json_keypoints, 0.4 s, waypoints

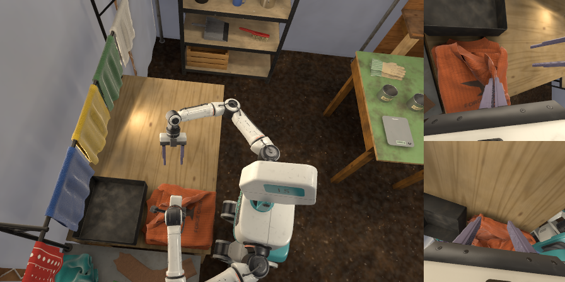R 508 -181 926, -8 52 -85, -95 -29 -9, 76. L 424 50 985, 12 -39 -91, 13 -91 41, 4. Base. Camera 267 355 2304, 4 -45 -89, -98 -20 6
{"right": {"points": [517.6, -242.9, 1028.1, 553.6, -166.8, 930.1, 462.5, -195.0, 921.5]}, "left": {"points": [410.3, 96.9, 1094.8, 425.9, 39.1, 990.1, 423.0, 60.4, 980.6]}, "base": [0.0, 0.0, 0.000]}

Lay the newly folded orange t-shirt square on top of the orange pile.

{"right": {"points": [517.4, -217.6, 1031.7, 548.7, -139.4, 934.5, 469.6, -184.5, 917.0]}, "left": {"points": [408.5, 99.6, 1094.8, 424.6, 42.2, 990.2, 422.1, 60.6, 981.7]}, "base": [0.0, 0.1, 0.000]}
